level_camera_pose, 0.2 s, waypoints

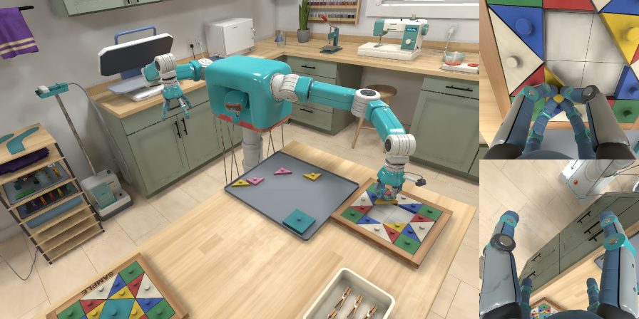R -323 490 1134, 0 100 0, 72 0 -69, 126, tips 0 -73 123, 72 0 123, 0 72 123, -72 0 123. L 454 714 748, -1 100 -1, 0 -1 -100, 10, tips 0 11 122, 12 0 123, 0 -12 122, -11 0 122. Base. Camera 766, -5 56 83, 100 10 0
R419623534500600500572500431126t500500500i500500500m500500500r500500500 L614678437499600499500499400010t500500500i500500500m500500500r500500500 B500500500

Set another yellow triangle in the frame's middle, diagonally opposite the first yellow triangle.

R419623533 L614682437499600499499499400000t500493496i487500493m500510494r512501493
